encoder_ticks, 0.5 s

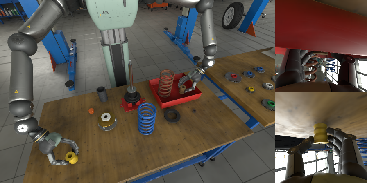R joints 63 44 -103 44 -16 34 -28, 698 -384 42, 47 50 -73, -73 69 0, 35, tips 0 -28 145, 23 24 147, 0 25 147, -23 24 147. L joints 73 67 -125 78 -18 41 -57, 458 379 40, 11 -67 -73, 99 17 -1, 39, tips 0 29 145, 23 -23 146, 0 -28 147, -23 -21 147. Torso joints 769. Base. Camera 990 -126 686, -67 20 -72, 30 95 -2
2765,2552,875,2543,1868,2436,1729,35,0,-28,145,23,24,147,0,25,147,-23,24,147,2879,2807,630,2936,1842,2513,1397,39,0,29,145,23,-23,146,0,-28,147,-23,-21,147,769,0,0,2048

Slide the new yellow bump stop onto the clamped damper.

2760,2542,876,2530,1870,2437,1730,19,0,-15,142,23,18,145,0,17,145,-23,18,145,2972,2891,636,2971,1710,2536,1334,77,0,49,145,23,-46,147,0,-47,147,-23,-46,147,770,0,0,2048
